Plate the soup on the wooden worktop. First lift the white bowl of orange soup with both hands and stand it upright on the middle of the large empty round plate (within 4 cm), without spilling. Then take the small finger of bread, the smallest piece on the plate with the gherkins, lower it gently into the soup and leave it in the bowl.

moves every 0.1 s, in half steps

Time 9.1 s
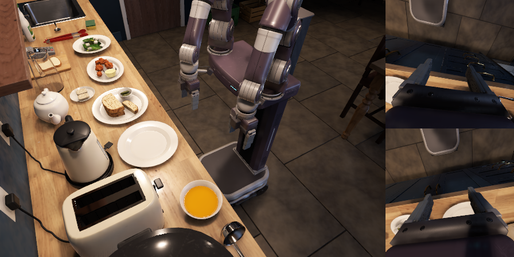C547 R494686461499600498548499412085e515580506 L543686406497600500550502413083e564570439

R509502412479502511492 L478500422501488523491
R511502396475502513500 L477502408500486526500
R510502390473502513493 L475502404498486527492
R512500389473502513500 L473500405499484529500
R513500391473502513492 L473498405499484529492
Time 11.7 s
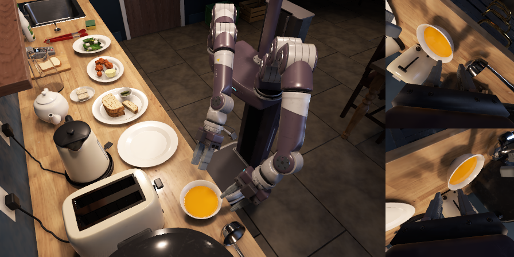C547 R502687376464570438551459424038e528616475 L527686342440579491563541434038e569596400

L500498504
hold
R500500500 L499500503
R496506495 L496508502
R489514489 L489520500
R481526480501500502500 L481532497
R478532472 L474540496498498501500
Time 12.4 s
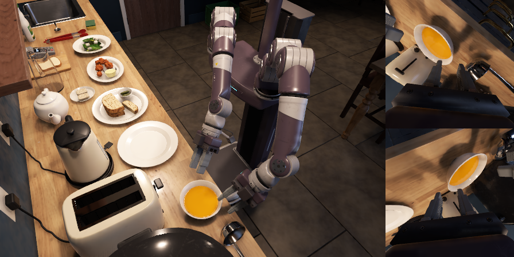C547 R500690373464570438551459424038e527621472 L524690341440579491563541434038e567599398

R477534471 L474542496
R480530474 L475536497
R484524478498500501500 L478528500
R489520483 L483520501
R494512490 L487514501
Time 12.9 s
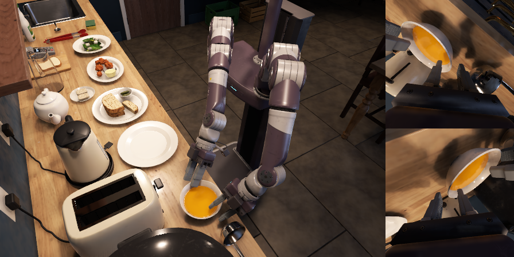C547 R495698366464570439551460424038e524634467 L518700340440579490564540434038e563606395

R496506495 L494508500
R498500501
hold
hold
R502498504500500500462 L502496504500500500462
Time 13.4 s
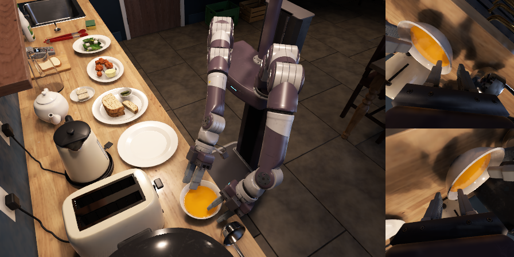C547 R494700365464570438551460424038e524637466 L517701339440579490564540434038e563607394

hold
hold
hold
hold
hold
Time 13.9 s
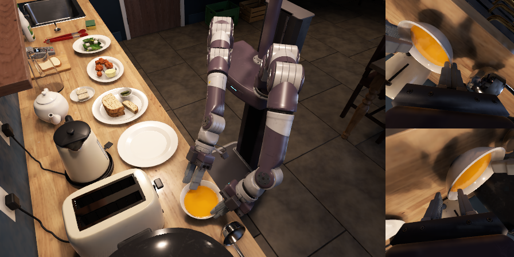C547 R494700365464570439551460424027e524637466 L517701339440579490564540434006e563607395

hold
hold
hold
hold
R502492504 L501496502
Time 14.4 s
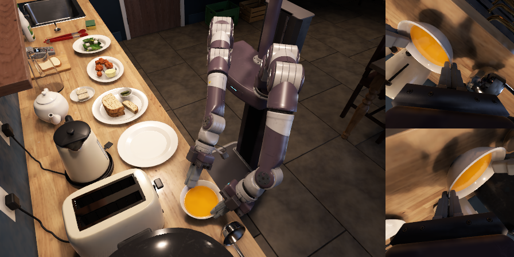C547 R494700365463570439551460423007e524637466 L517701339440579490564540434006e563607395

R502488504 L501492502
R502480504 L500482504
R500472506 L500474504
R498466512 L496466510
R494462516497500499500 L494464516
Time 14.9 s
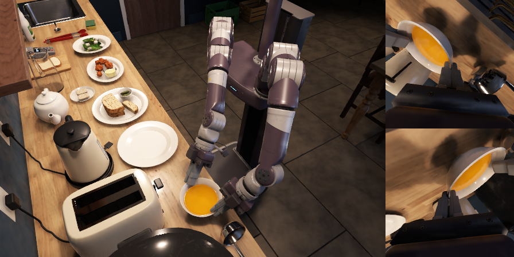C547 R494696365463570439550460423007e524633467 L517697340440579490564540434006e563604396

R487464527497502499500 L484466524501504502500
R481468538497506499500 L475470534501506502500
R476474551497508499500 L467476546500510500500
R472480564498510501500 L460482556500512500500
R467486572500514500500 L453488563500514500500
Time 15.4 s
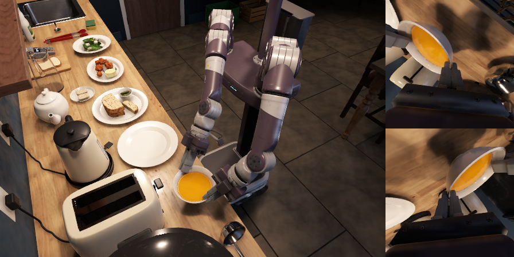C547 R488690376460570441546460421007e522620473 L509691349439579494560540430006e559597402

R463490578499516498500 L448492567501516502500
R462492581497516499500 L444494569501516502500
R460496582498516501500 L442496570501516502500
R460496580500516500500 L442496568500516500500
R457498579500514500500e488478538 L440498568500516500500
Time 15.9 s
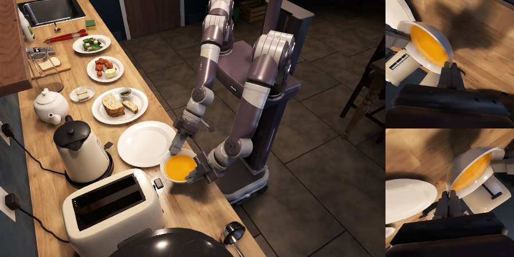C547 R478689395451570447534460415007e520612484 L495690366439579503549540423006e551594408

R454498578500514500500e485476537 L437498567501514502500
R454498578500514500500 L438498569501514502500
R456498577498514501500 L439498567501514502500
R457498574498514501500 L441498566500514500500
R458498572500514500500 L441498561500514500500
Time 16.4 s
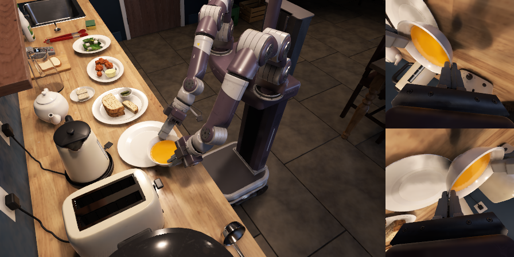C547 R465689415445570454523460411007e516608494 L478691383440579511538540417006e542594415

R458500570500514500500 L440500560500514500500
R458502565498514501500 L441502557501514502500
R459502563498512501500 L443502556501512502500
R460502560498512501500 L446502553500512500500
R463502557498510501500 L449500549498510501500
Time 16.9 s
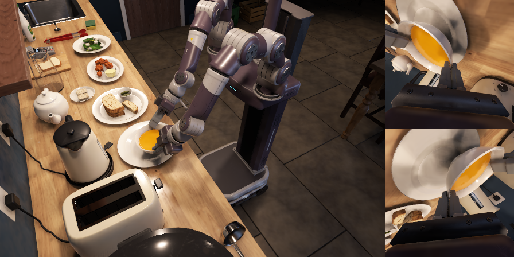C547 R454691431440570461511459409007e513607503 L463692398442579519527541413006e533597420

R470500547500510500500 L457500542498508501500
R478498540500508500500 L466500534501506502500
R486498528 L478500520501504502500
R492498516498502501500 L486498512
R498496510
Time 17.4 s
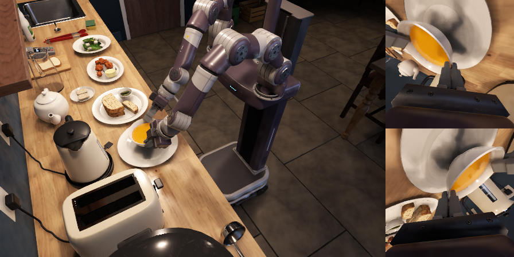C547 R448692439438570465506460409007e511608506 L455693406443579522522540411006e528599424

L498496501500500500500
hold
hold
hold
hold
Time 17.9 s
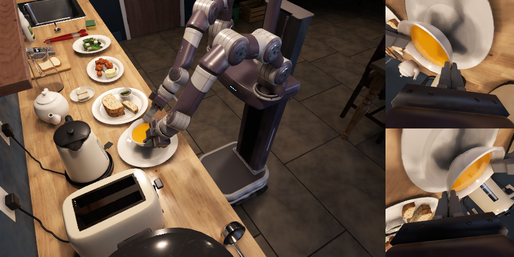C547 R448692439438570465505460409007e511607506 L454693406443579522522541411006e528599424

hold
R503498503 L501500497
R503502501 L501504497
R503508501 L501510497
R503512503 L501514497
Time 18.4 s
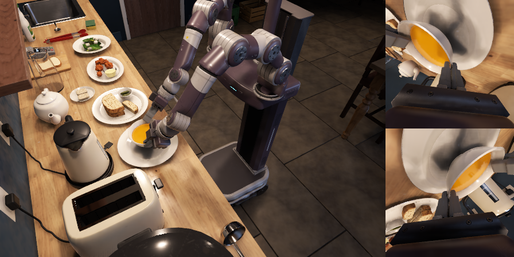C547 R448693439438570465505460409007e511609506 L454694406443579522522541411006e527600423

R503516503 L501518497
R503518503 L501518497
R503514503 L501514497
R503508503 L501510497
R503504503 L501506497
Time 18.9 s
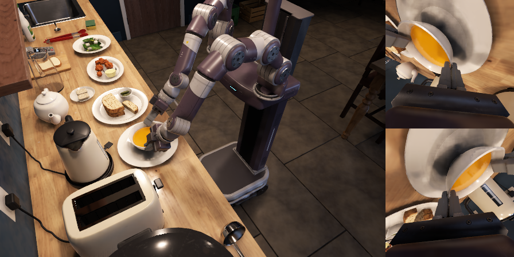C547 R448698439438570465505460409007e511612506 L454699406443579523522541411006e526603422

R503502501499500503527 L501502497498498501529
hold
R503498501498498501500
hold
hold
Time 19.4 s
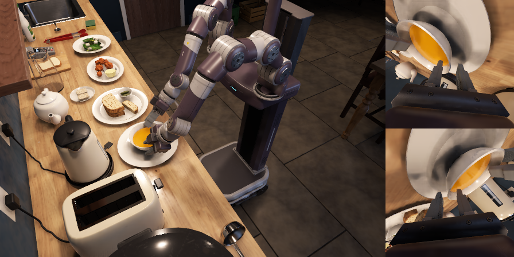C547 R448698439438570465506459409034e511613506 L454700406443579522522540411035e526604422

hold
hold
hold
L503498501
hold
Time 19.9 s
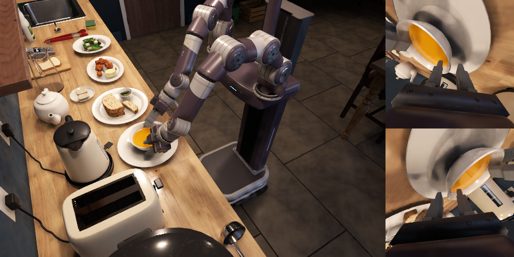C547 R448698439438570465506459409034e511613506 L454700406443579522522540411035e526604422

hold
R503498501
hold
R501498502
R504494505e498490496 L504494500e502502499
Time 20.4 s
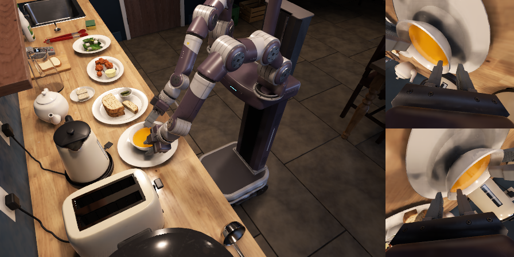C547 R448698439438570465506459409034e511613506 L454700406443579522522540411035e526604422

R512486508 L512484497
R526472515 L523468493
R538456523 L535452490
R535452531501504497503 L550446486500500500510
R518458538501510491500 L563446480500498500500
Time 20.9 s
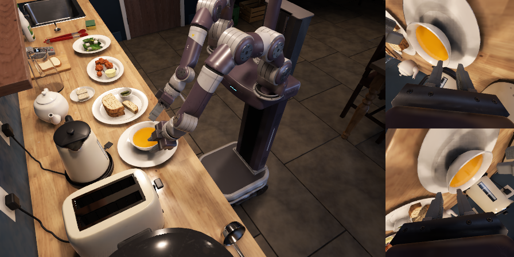C547 R454691443438570465505459409034e515605510 L461691403443579521522540411036e532597423

R492472544503516486506 L573454472500494500530
R468484552504524479500 L584464467502492499500
R452492557504528474505 L591468464502492499520
R448492556504528474500 L593470463499490498500
R448494558505530476500 L581476471499492498508
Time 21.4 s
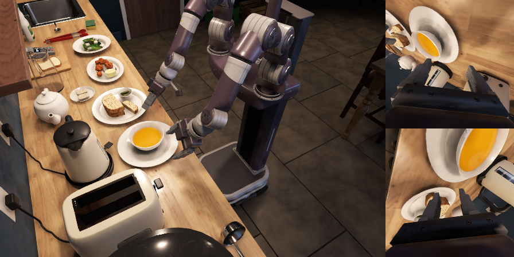C547 R446687456446582479480463409045e509594511 L483681394441579517528541413086e548586423

R448500558503530477500 L560482482499494498500
R448506558503530475500 L535488490
R448512556504528474500 L514494496
R450514556505528476500 L503498501
R453516554503528477500
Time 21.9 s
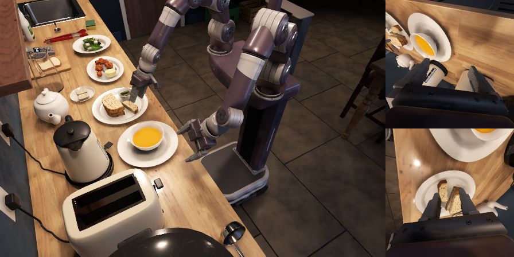C547 R434688470461592493452474416045e495592510 L491679391441579516531540414094e553584423

R461512547502524480500 L502498504500500500500
R473506535503516486500
R485502521501510493500
L503498501
hold
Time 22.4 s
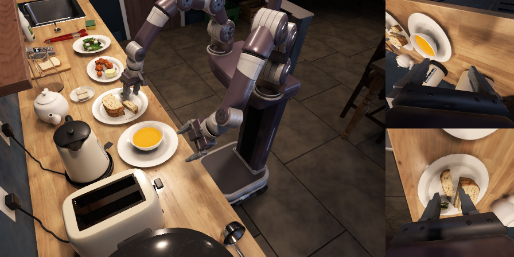C547 R426691478474596500436483425045e487595511 L491679391441579516531540414094e553584423

hold
hold
R499508503
R497518503
R494534507500502500500
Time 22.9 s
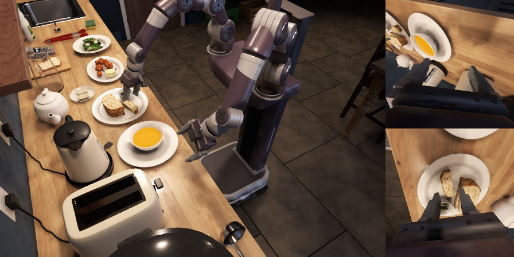C547 R426693478473596501436483425045e486596510 L491679391441579516531540414094e553584423

R492546508
R492552508
R492546506501502502500
R491538504
R493532503
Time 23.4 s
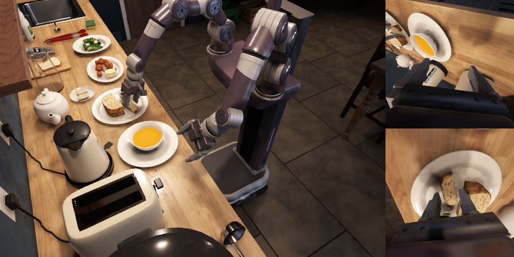C547 R423705479473596502435483426045e482604508 L491679391441579516531540414094e553584423

R494522502
R497514503
hold
R501500502
hold
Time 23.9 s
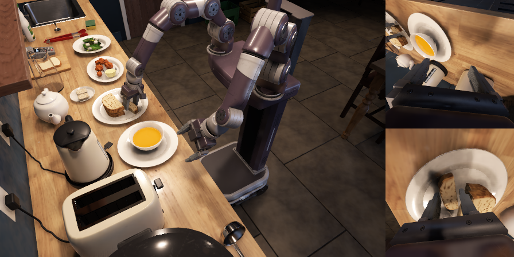C547 R422709480473596502435483426045e480607508 L491679391441579516531540414094e553584423

R501498502498500501483
hold
R501498502500500500497
hold
hold
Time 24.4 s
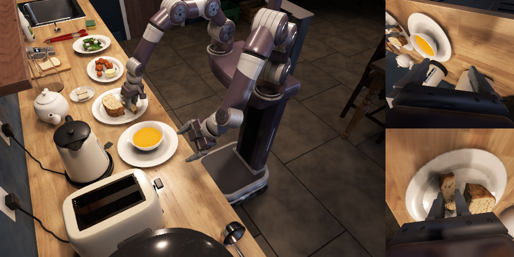C547 R422709480473596501435483426027e480606508 L491679391441579516531540414094e553584423

hold
R501490502
R503478501
R503460501
R504446498
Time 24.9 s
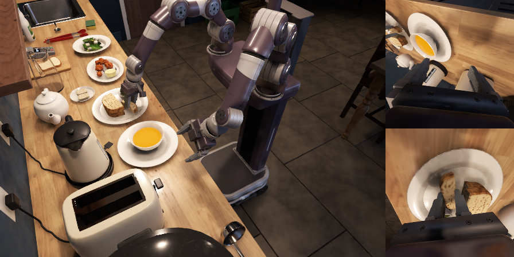C547 R422705479473596501435482426027e482604508 L491679391441579516531540414094e553584423

R504438494
R507438491
R507450491
R507466491
R505484496
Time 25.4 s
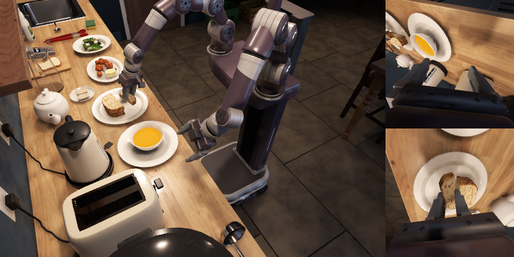C547 R423692477473596501435483426026e486597510 L492679391441579516531540414094e553584423

hold
hold
hold
hold
R508498492500494500500
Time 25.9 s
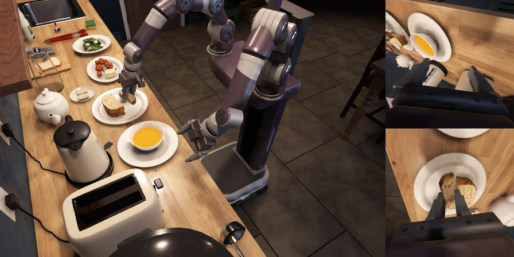C547 R423691477473596501435483426026e486596509 L491679391441579516531540414094e553584423

R512496478500488500500
R521494457500480500500
R531492439500472500500
R538492426500466500500
R542492420500462500500
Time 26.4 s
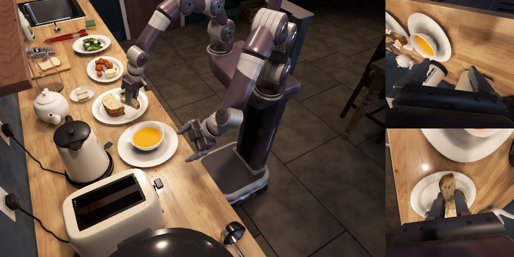C547 R429690464473596496451483414026e489597505 L491679391441579516531540414094e553584423

R543490417497462499500
R542490418497462499500
R542490418498460501500
R543490417500460500500
R542492420499462498500
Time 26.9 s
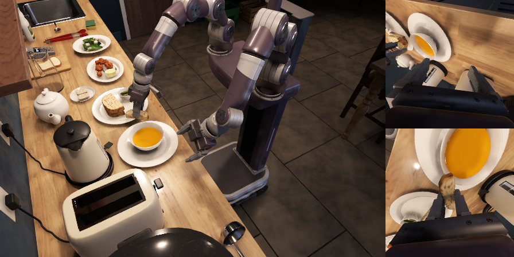C547 R439688444475596488481483403026e494599496 L491679391441579516531540414094e553584423

R541496422497464499500
R537504433498472501500
R531514444498480501500
R522526458498488501500
R514532472
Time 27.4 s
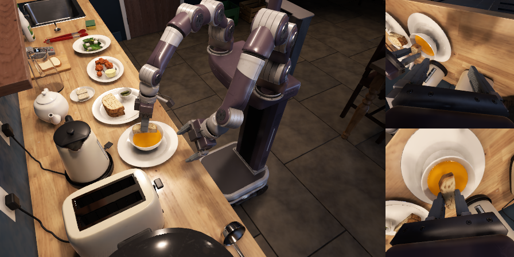C547 R449691425480596482506483402026e496606487 L492679391441579516531540414094e553584423

R507534486
R505530496
R503526501
R501518502
R500512504
